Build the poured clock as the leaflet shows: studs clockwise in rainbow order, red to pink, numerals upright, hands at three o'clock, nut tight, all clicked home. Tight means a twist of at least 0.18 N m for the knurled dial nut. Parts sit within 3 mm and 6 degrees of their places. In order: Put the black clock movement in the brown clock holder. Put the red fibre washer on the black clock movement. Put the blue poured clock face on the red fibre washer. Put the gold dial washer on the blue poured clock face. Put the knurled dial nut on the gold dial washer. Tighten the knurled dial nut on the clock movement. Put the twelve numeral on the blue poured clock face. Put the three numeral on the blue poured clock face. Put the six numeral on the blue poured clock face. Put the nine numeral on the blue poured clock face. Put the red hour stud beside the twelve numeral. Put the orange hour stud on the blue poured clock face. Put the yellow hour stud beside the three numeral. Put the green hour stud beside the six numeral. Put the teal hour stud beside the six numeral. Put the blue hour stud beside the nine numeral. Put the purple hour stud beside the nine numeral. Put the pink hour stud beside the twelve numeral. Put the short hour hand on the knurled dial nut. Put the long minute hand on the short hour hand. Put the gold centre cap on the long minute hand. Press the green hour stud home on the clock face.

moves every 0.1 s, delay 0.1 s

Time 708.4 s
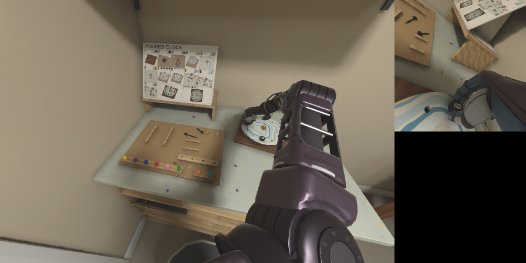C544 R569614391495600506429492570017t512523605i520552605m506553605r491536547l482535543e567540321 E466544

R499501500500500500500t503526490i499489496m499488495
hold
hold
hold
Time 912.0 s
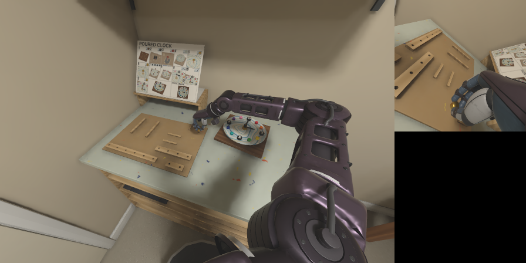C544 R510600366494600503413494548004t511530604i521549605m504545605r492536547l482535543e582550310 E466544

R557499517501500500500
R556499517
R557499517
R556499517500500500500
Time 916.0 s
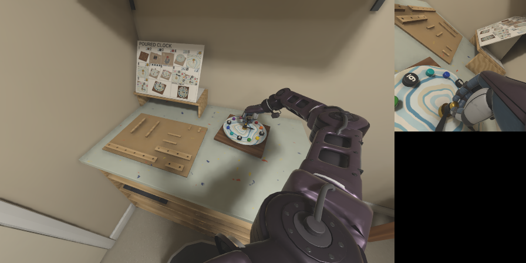C544 R565607383492600504413491548005t513530604i519550606m505546605r491536547l482535543e585553307 E466544

Rt501511497i499490497m500497499
Rt500503499i500497499m500499500
Rt500499500i500501500m500501500
Rt500497500i500504500m500504500
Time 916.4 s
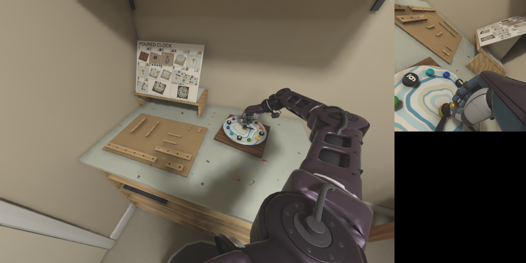C544 R565607383492600504413491548007t513529604i520550606m505546606r491536547l482535543e585553307 E466544

Rt500495500i500505500m500507500
Rt500494500i500505499m500510499r500500503l500499501
Rt500497500i500503499r500498505l500498504
Ri500501500m500503500r501497505l500499503
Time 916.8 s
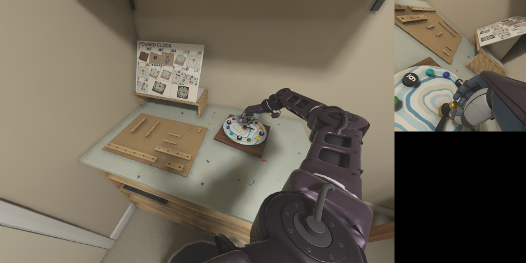C544 R565607383492600504413491548018t513524604i520555605m505554605r491536548l482534543e585553307 E466544

Rr500498504
R497497498i500499500r500501503l501499503
R496494498t500504501i500494500m500495500r500500503l501499504
R497491498
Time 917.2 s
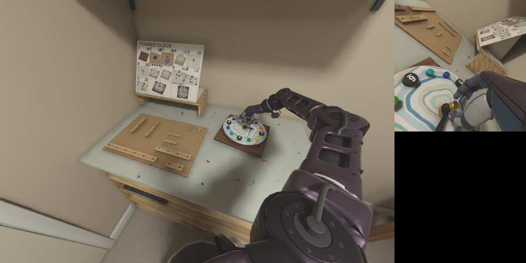C544 R564606382492600504413491548019t513524604i520555605m505555605r491534553l482533547e586552306 E466544

R499491499i500495500m500495500
R499493499t500505500i500494500m500495500r500500501
R499495500t500506500i500494500m500495500
R499498499t500506500i500494500m500495500
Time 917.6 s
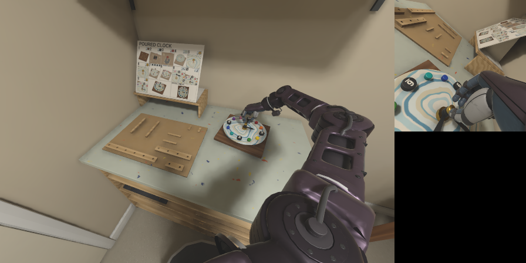C544 R564603382492600504413491548006t513530605i520547606m505548605r492534555l482532550e586552306 E466544

R499500499t500506500i500494500m500495500
R499503499i500497500m500497500
R499504499t500507498i499496499m500497499r500500499
R499506499t501513495i498493497m499494497r500500497l500500498
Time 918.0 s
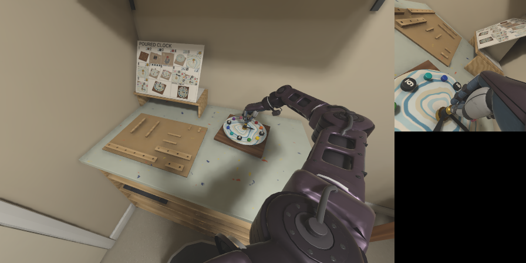C544 R564604382492600504413491548000t513534605i520543606m505544605r492534556l482533550e586552306 E466544

R499507499t502516493i498491496m499492496l501500498
R499508499t501509497i499494498m500496498
R498509500t501508498i499496499m500497499r500500498l501500498
R498509500r500500498
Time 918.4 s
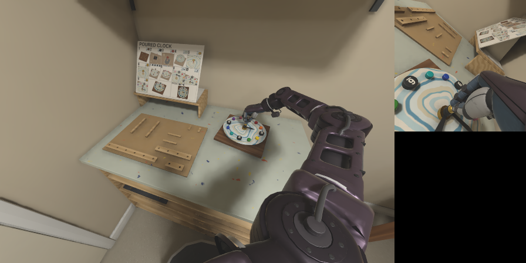C544 R564605383492600505413491549000t512537604i520541605m505542604r492534553l483533548e586553307 E466544

hold
R498509501r500501499l500501499
hold
hold
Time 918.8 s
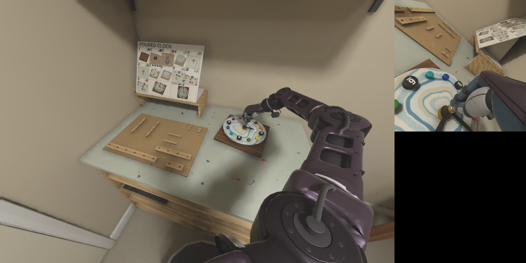C543 R564605383492600505413491549000t512537604i520541605m505542604r492534551l483533546e586553308 E466544

R498504501
R498497501
R498491501t501503498i500499499m500501500r500500501l500500501
R498485500t500491500i501510501m501511501r500500502
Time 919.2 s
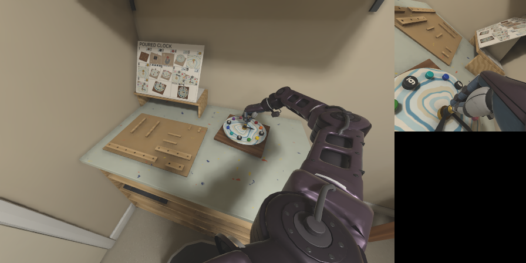C544 R564605382492600504413491548000t512537605i520541605m505543605r492535551l482534546e586552306 E466544

R499476497t500479500i502524501m501521501r500498503l500499502
R499465496t500475500i501524501m500523500r500499503l500499502
R502456494i500519499m500517500l500499502
R506450490i498510498
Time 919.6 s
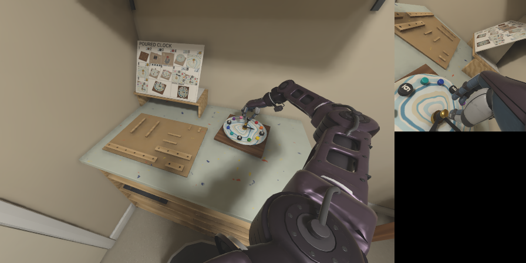C544 R564594382492600504413491548033t512517605i521561607m505563605r492533554l482533548e588550305 E466544

R512458480m500503500r500500501l500500501
R519473469i499502499
R521491467
R517504473l500500501
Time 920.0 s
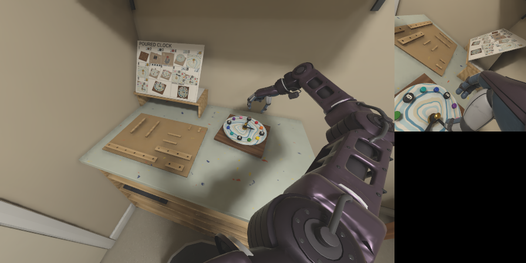C544 R571580372492600505413491549045t512511604i520568605m505568605r492533555l482532549e595549295 E466544

R509508485
R503505494
hold
hold
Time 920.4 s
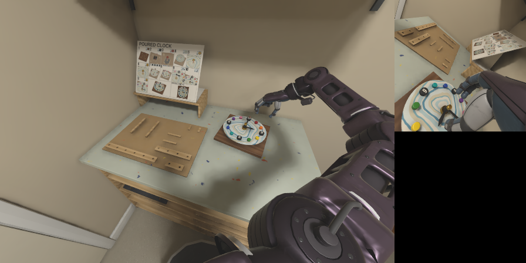C544 R574582368492600504413491548045t512510604i520568605m505568605r492533555l482532550e597549291 E466544

hold
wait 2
R499501500
hold
hold
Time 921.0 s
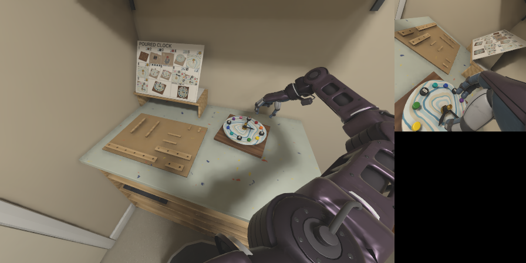C544 R574583368492600504413491548045t512510604i520568605m505568605r492533555l482532550e597549292 E466544

hold
R488499492500501499500t501505500i500495500m500495500e505504492
R479502484500503499500
R475517480499506498500i500495500m500495500
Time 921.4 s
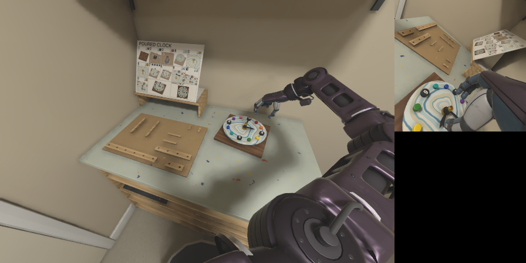C544 R570582365493600504414492550039t513513604i520565605m505565605r492533555l482532550e598550288 E466544

R478535483499508498500t500504500i500495500m500495500
R484549488499508498500t500504500i500495500m500495500
R491553494499508498500t500504500i500495500m500495500
R496546497499506499500t500504500i500495500m500495500
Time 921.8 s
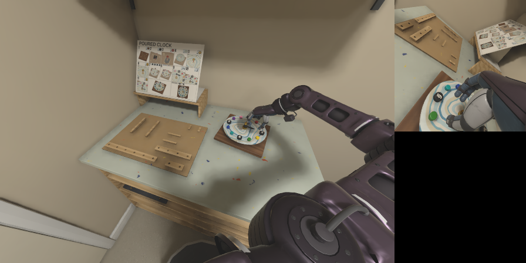C544 R564599360497600503419496559029t513518604i520559605m505559605r492533555l482532550e601550283 E466544

R498536498499505499500t500504500i500495500m500495500
R499521499t500504500i500495500m500495500
R499510500t500504500i500495500m500495500
R499503500t500504500i500495500m500495500
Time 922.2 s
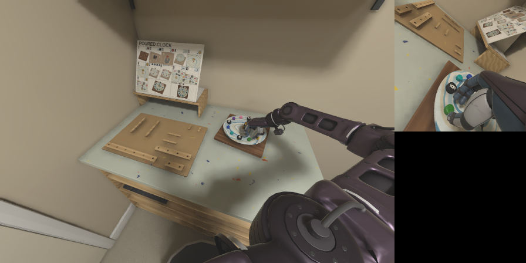C544 R563609360498600502422497563019t513522604i520553605m505553605r492533555l482532550e600550284 E466544

Rt500504500i500495500m500495500
Rt500504500i500495500m500495500
Rt500505500i500495500m500494500
Rt500505500i500495500m500494500
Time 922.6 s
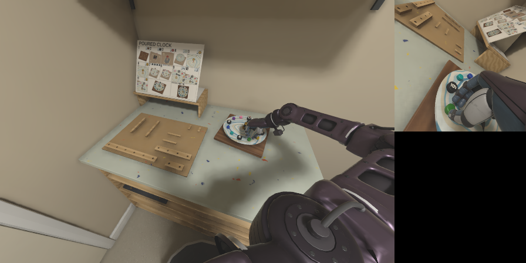C544 R564610360498600502422497563008t513527605i520547606m505547606r492533555l482532550e600550284 E466544

Rt500505500i500494500m500494500
Rt500505500
R499499500t499505500
Rt499505500
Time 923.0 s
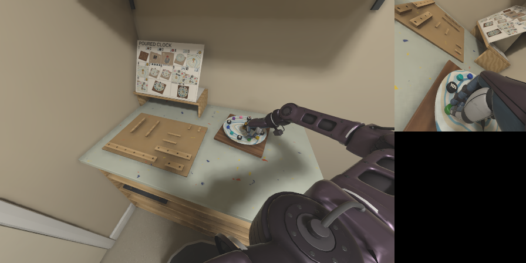C544 R564610360498600502422497563000t513532605i520542606m505542606r492533555l482532550e600550284 E466544

Rt500502499m500499499
Rt501506498i499496499m500497498r500500499l500501499
Rt501508497r500500498l501500498
Rt500505499i499497499m500498499r500500497
R499501499t500504499l501500498
R499504499500501500500r500500498l500500498
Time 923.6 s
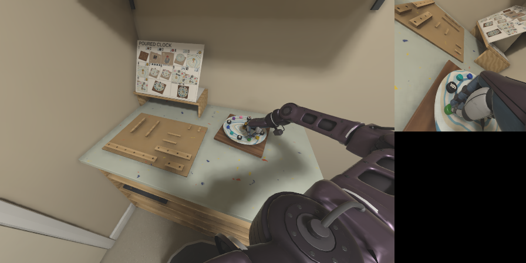C544 R564610360498600502422497563000t513535604i520542605m505541605r492533553l482533548e600550284 E466544

R499505499r500501499
R499505499i500498499l500501499
R499505499
R499506499
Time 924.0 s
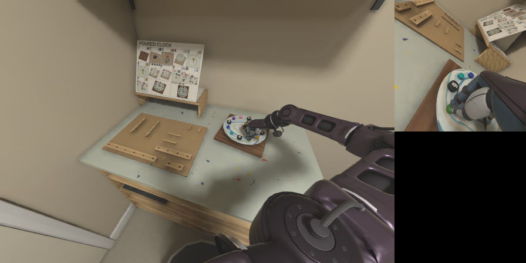C544 R564612360497600503423496563000t512534605i520540605m505540605r492534552l482533547e600550285 E466544

R499507500t501508497i499496498m499495498
R499509500m499496499
R499509500
hold
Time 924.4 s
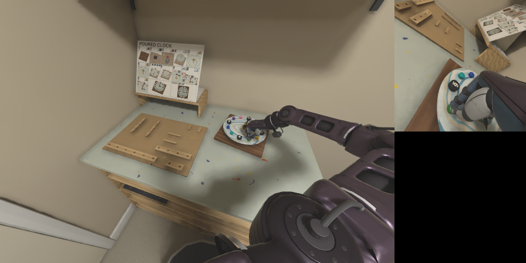C544 R564612361497600503423496563000t512533604i519538604m505539604r492534552l482534547e600550286 E466544

hold
R499506500
R499503500
R500500500
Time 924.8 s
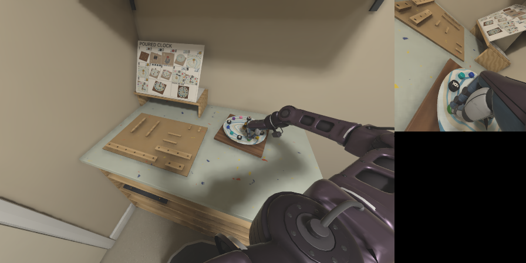C544 R564612361498600503423497563000t512533604i519538604m504539604r492534552l482534547e600550286 E466544

R500497500
R499495499t501503499i501505502m501502500l500500501
R498494499t501494500i502511502m501512501r500500502l500499502
Rt501488500i501518501m501516500
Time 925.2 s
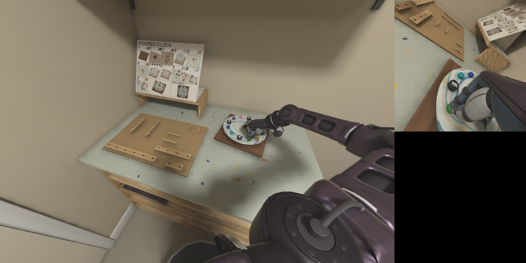C544 R564611360498600502423497563000t512534604i520540605m505540605r492534552l482534547e600550284 E466544

R499497500t500487501i500515501l500499502
Rt500491500i500512499m500510500r499500502
R499499500i499507499l500500501
Rl500500501
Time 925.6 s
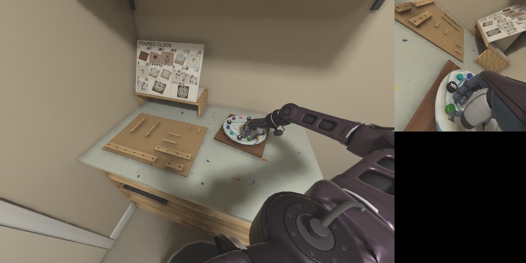C544 R564610360498600502423497563022t513521605i521556606m505556605r492534554l482533549e600550284 E466544

Rr500500501
hold
R499502500
R499507500
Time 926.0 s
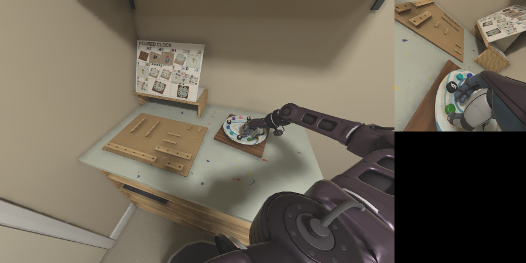C544 R564610360498600502423497563025t513521604i520558605m505558605r491534555l482533550e600550284 E466544

R499509499500499501500
R499509499
R499506499
hold
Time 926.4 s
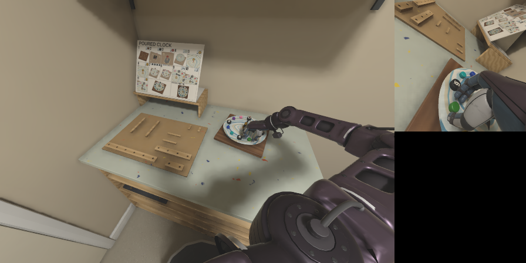C544 R564614360496600502422496563025t513521604i520558605m505558605r491534555l482533550e600550285 E466544

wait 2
Rt500504500i500495500m500495500
hold
Rt500504500i500495500m500495500
Rt500504500i500495500m500495500
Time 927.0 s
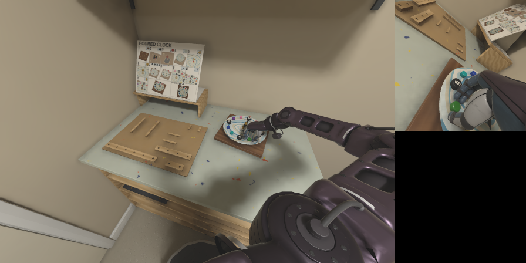C544 R564614360497600502422496563018t513524604i520554605m505554605r491534555l482533550e600550285 E466544

Ri500495500m500495500
Rt500503500i500495500m500495500
Rt500499500i500494500m500500499
Rt500506498i500497499m500496498r500500499
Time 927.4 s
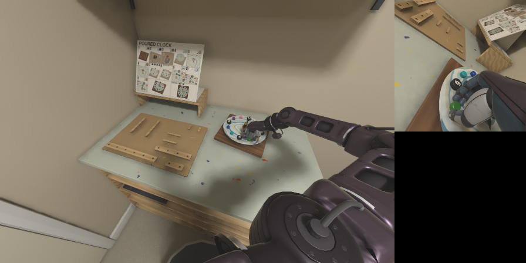C544 R564614360496600502422496563013t513525605i520550606m506551606r491534555l482533550e600550285 E466544

R499500500t501513496i499495498m499493497r500500497l501500498
Rt501514496
Ri499495498
Rr500500498l501500498
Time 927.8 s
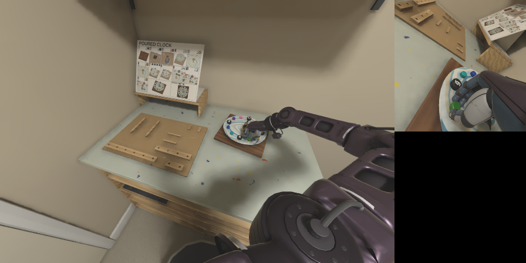C544 R564614360497600502422496563010t513527604i520549605m505550605r492534553l482533548e600550285 E466544

Rr500500498
Ri499494498r500500498l500500498
hold
Rr500500498l500500498
R499499500
R499498500
R499497500r500501498l500501499
hold
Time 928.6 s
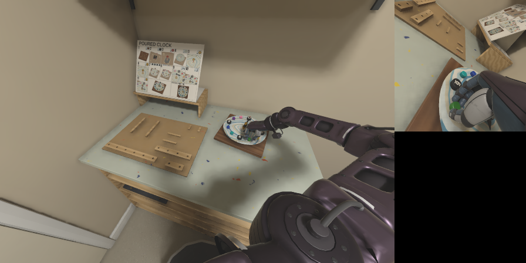C544 R564613360497600502422496563010t513527604i520549605m505550605r492534549l482533545e600550285 E466544

R499497499
hold
Rr500501499l500501499
hold
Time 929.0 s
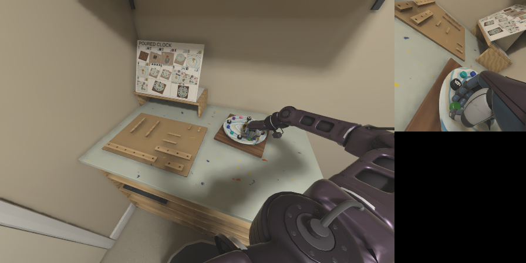C544 R564613360497600502422496563010t513527604i520549605m505550606r492535547l482534543e600550285 E466544

hold
R498500499
R498501499
R499502499
R499502500
R499502500
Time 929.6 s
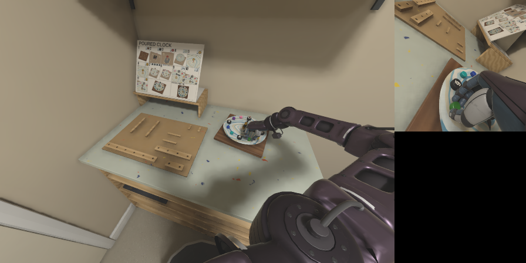C544 R563614360496600502422496563010t513527604i520549605m505550606r492535547l482535543e600550285 E466544

R499503500
R499504500t501513496r500501499
R499506500t501515495i498493497m500493497
R499506500t501517494i498492496
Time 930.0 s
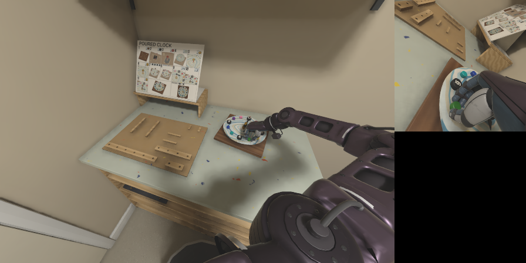C544 R564614360496600503422495563010t513527604i520549605m505549605r492536547l482535543e600551286 E466544

Rm500492496l500501500
R499506500i498491497
hold
R499501501
hold
